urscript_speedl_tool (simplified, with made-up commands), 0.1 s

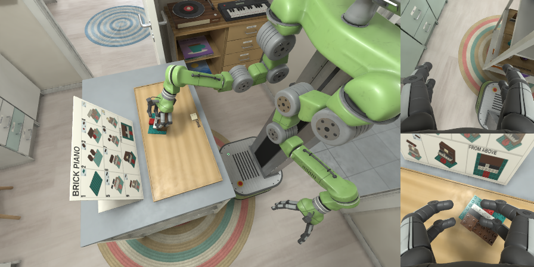R -204 722 458, -47 83 -32, -56 0 83, 44, tips 18 -30 131, 18 30 131, -18 30 131, -18 -30 131. L 381 844 36, -45 84 -31, -55 2 84, 126, tips 18 74 147, 18 -74 147, -18 -74 147, -18 74 147. Base. Camera 835, 1 88 48, 100 -1 0

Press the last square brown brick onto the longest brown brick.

right: speedl(in_tool([0.007, -0.015, -0.004, 0.43, 0.03, -0.59]), a=5)
right: rq_move(167)
right: set_thumb([0.000, 0.000, 0.000])
right: set_index([0.000, 0.000, 0.000])
right: set_middle([0.000, 0.000, 0.000])
right: set_ring([0.000, 0.000, 0.000])
left: speedl(in_tool([0.000, 0.000, 0.000, 0.00, 0.00, 0.00]), a=5)
left: rq_move(0)
left: set_thumb([0.000, 0.000, 0.000])
left: set_index([0.000, 0.000, 0.000])
left: set_middle([0.000, 0.000, 0.000])
left: set_ring([0.000, 0.000, 0.000])
set_base([0.000, 0.000, 0.00])
